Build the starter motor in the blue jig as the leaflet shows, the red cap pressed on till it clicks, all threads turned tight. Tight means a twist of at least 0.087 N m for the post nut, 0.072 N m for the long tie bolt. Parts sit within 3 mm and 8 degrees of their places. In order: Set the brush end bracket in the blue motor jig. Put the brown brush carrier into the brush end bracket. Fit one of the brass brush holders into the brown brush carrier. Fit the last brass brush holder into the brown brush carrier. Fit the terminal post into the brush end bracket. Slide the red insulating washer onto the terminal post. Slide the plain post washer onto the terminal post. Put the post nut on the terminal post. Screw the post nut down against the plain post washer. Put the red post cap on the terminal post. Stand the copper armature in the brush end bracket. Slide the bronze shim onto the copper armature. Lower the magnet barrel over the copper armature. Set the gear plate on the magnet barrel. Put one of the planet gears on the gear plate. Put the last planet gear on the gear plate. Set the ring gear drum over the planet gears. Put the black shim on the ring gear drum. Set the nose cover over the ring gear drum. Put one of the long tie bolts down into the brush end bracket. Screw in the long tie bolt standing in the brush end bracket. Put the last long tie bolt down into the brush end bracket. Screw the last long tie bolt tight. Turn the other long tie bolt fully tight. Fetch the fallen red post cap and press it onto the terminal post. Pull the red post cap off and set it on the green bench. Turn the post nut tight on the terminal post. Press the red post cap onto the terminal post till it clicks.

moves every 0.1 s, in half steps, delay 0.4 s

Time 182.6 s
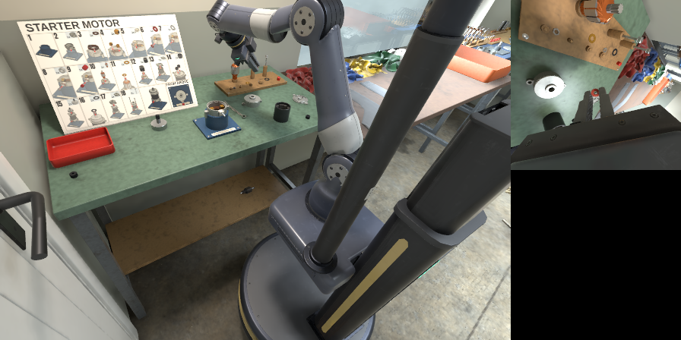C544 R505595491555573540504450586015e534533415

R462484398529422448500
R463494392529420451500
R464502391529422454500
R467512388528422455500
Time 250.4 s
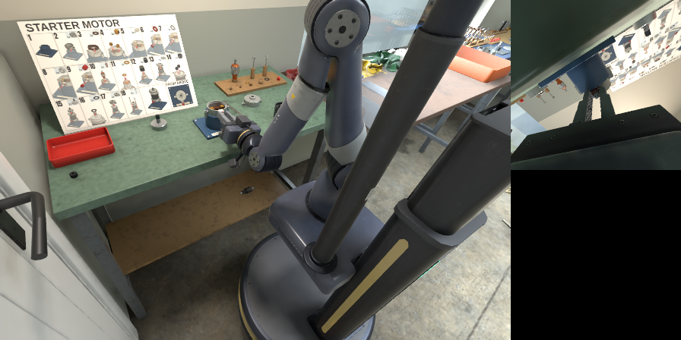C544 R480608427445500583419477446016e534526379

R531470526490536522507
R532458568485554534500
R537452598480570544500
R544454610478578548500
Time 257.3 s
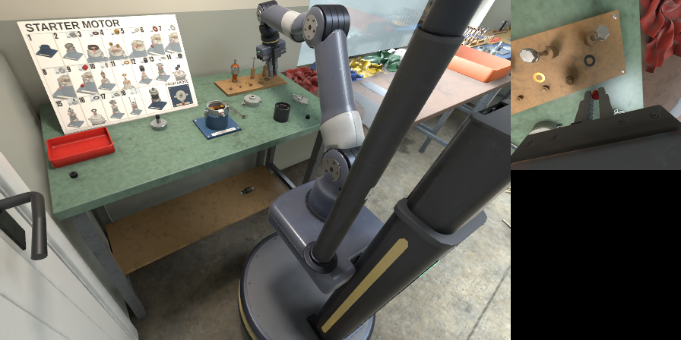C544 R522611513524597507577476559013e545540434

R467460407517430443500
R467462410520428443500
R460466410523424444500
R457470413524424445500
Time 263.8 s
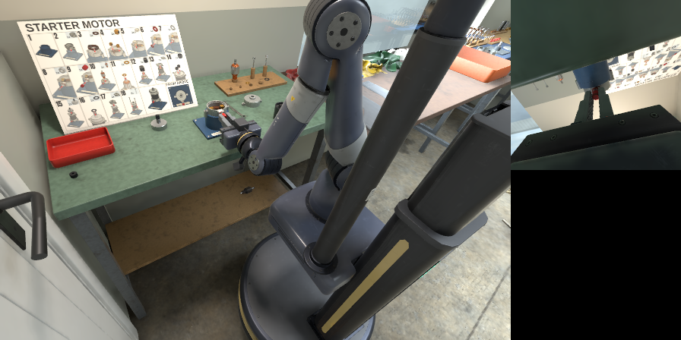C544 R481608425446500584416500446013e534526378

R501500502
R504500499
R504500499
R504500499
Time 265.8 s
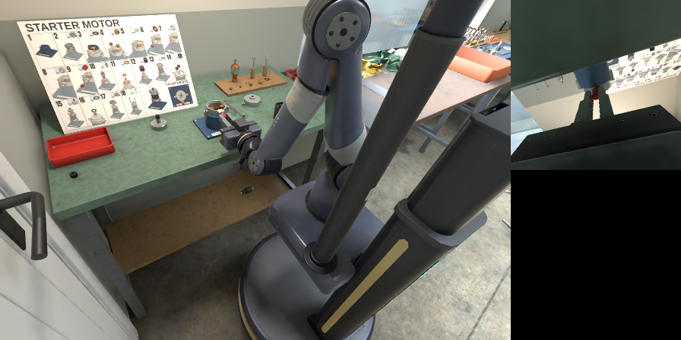C544 R481608425447500585415500447017e534526377

R506498495
R511498488
R517500477
R524500469498500501500
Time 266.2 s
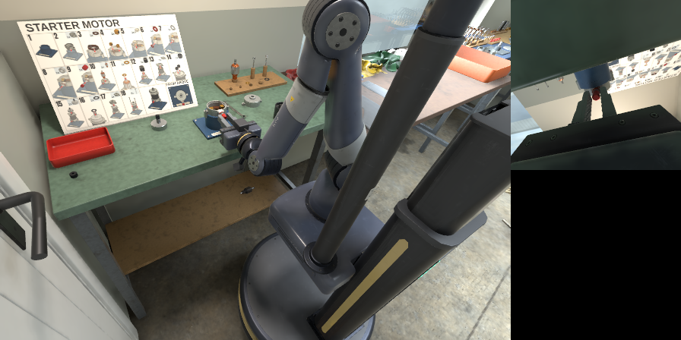C544 R481608425447500585415500447019e533526377

R530496474495508507500
R539494490488518513500
R547492521477534528500
R556490544466550543500
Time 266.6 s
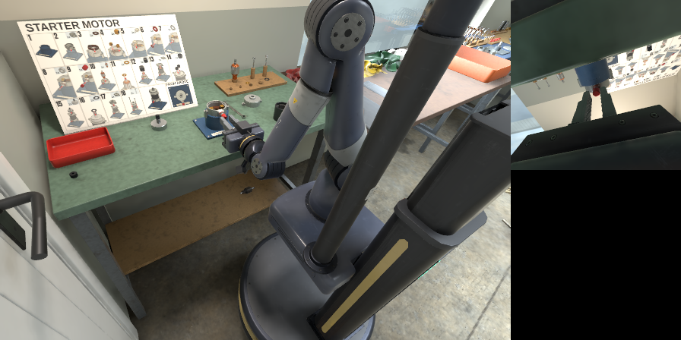C544 R484608421447500585415500447019e534526375

R560496551458562552500
R562504547456566556500
R560512536456568559500
R554518520456568559500
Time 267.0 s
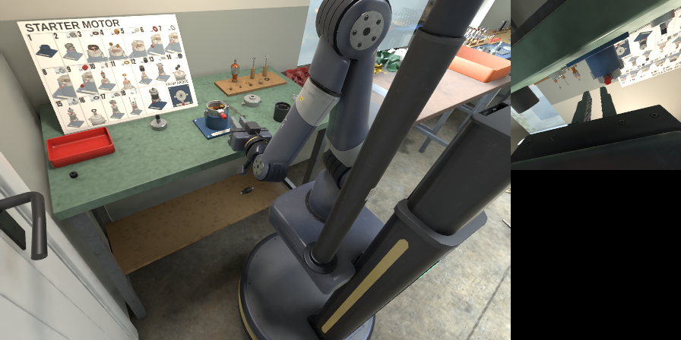C544 R493607422463505593409480465019e539524373

R544524505459568559500
R533526493459570559500
R518526482460570558500
R503524473460570558500
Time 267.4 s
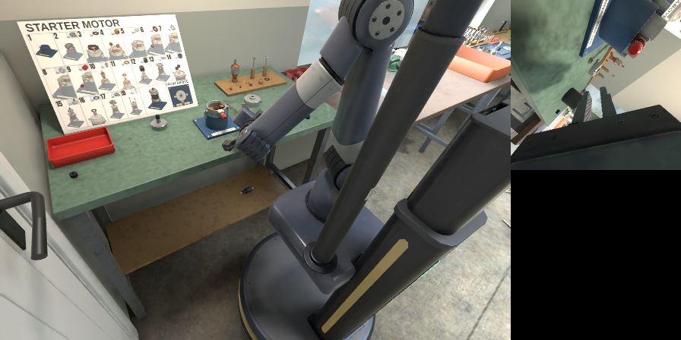C544 R505608430504530595423440523019e549521378

R487520466460572558500
R470514462460572558500
R455508463460574555500
R443500464459572551500
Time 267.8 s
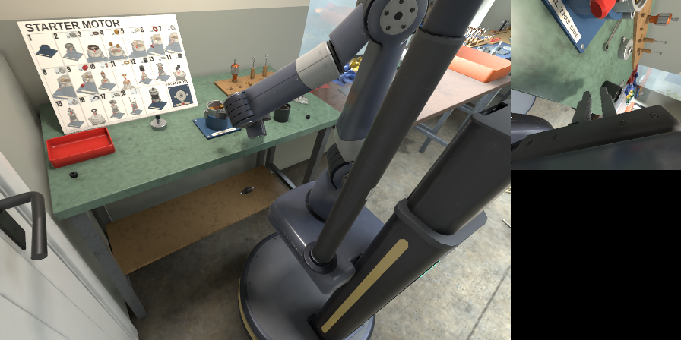C544 R511614428528565571479432570019e557519381

R431492469459570548500
R428484475464566544500
R444486484472548532500
R464488492481530521500
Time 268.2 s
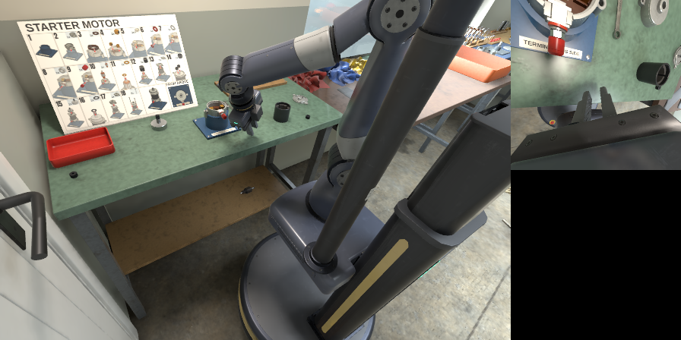C544 R503616420523592532547461579019e560519383

R483494496491516511500
hold
R500500500
hold
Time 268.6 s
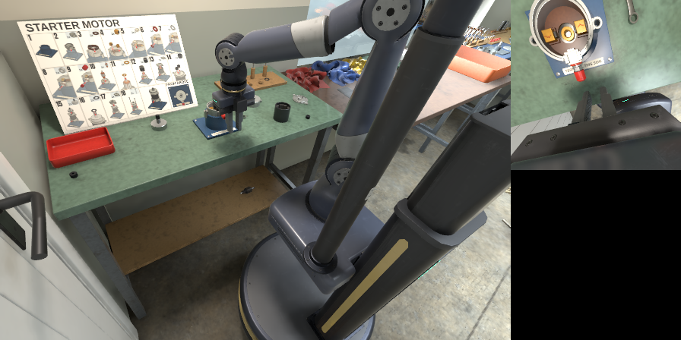C544 R489614415503600502583497555019e559519385

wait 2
R503496500
R503486500e500488500
R502472499e498472501
R500458500e498460501
R501450502e502458499
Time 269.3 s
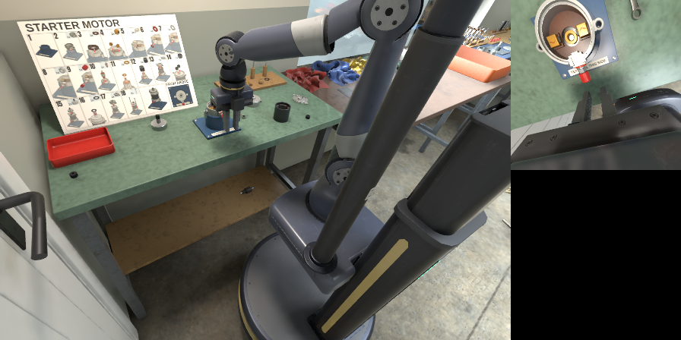C544 R488613415500600500586500552019e559519385

R503448500e504458499
R503454500e502458499
R503456500e500458500
R501460502e498460501
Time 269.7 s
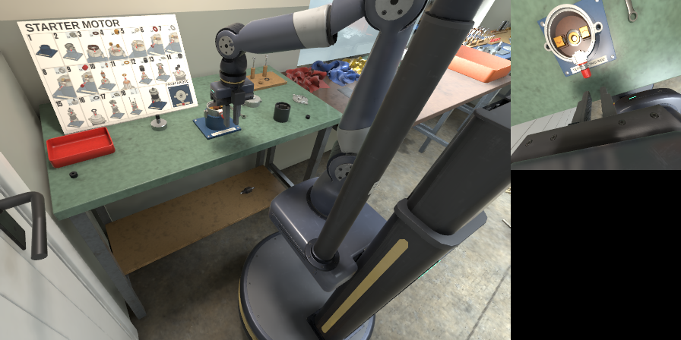C544 R488607415500600500586500552019e559514385

R500458500e498460501
R502462499e498460501
R503462500e498460501
R501458502e500460500
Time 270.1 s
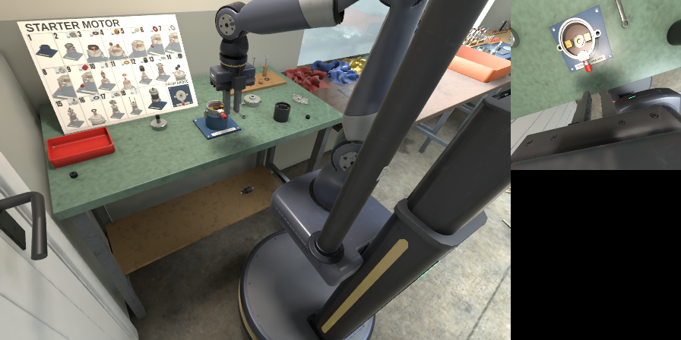C544 R488597415500600500586500552019e560505385

R501458502e498460501
R503466500e496460501
R503478500e494464502
hold
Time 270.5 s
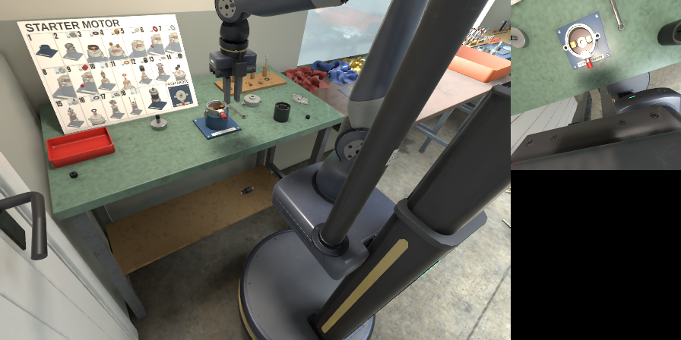C544 R488588415500600500586500552019e559496385

R500498500
hold
hold
hold
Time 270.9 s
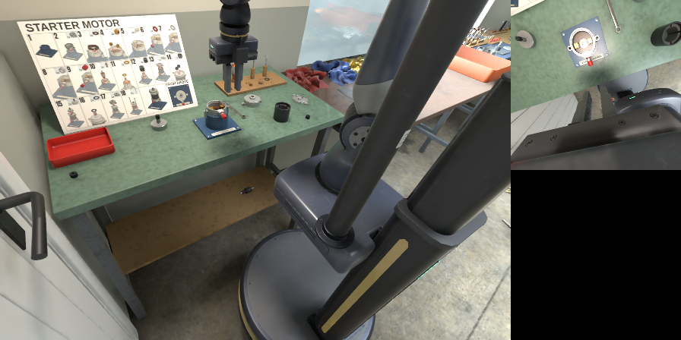C544 R488581415500600500586500552019e559487385

R502500517500504500528
R501502538500510500500
R499506569500516500500
R499508593500522500500
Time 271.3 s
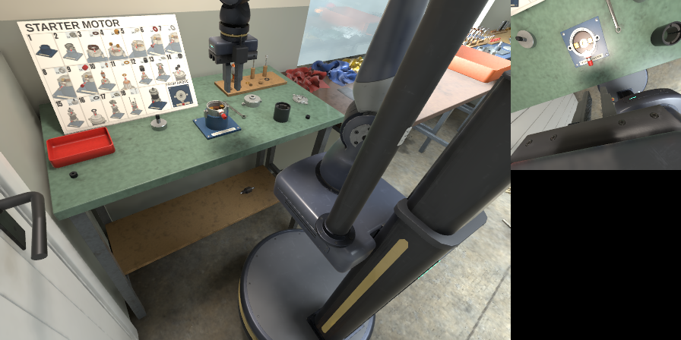C544 R488581415500600500586500552019e559487385

R499510612500524500500
R498512618500524500500
R498512618500522500500
R498510618501520502500
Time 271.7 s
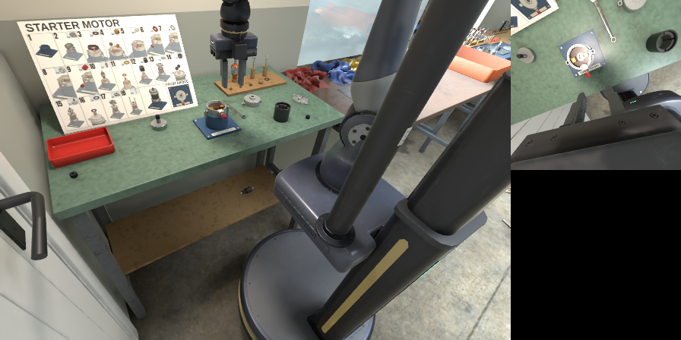C544 R487582426500600499590500544042e556488388

R498512620503520500500
R497512619502518499500
R498512620500516500500
R498510618501514502500
